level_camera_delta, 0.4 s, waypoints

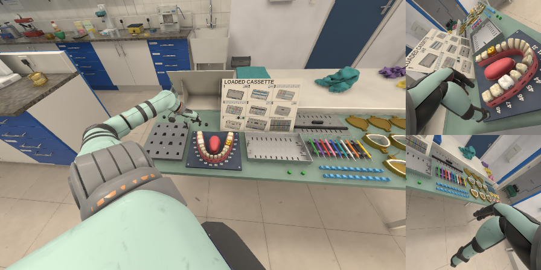R 463 388 -2, 0 100 0, 78 0 62, 81, tips 13 -10 103, 18 89 104, 3 90 105. L -78 526 550, 0 100 0, -96 0 -27, 36, tips 12 -6 105, 12 -73 106, 5 -37 62. Base. Head 52 45. Camera 1429, -4 74 68, 100 5 0

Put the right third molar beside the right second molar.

R500500500 L465455480500474499501t500501500i500499500m500501500 B500500500 E500500
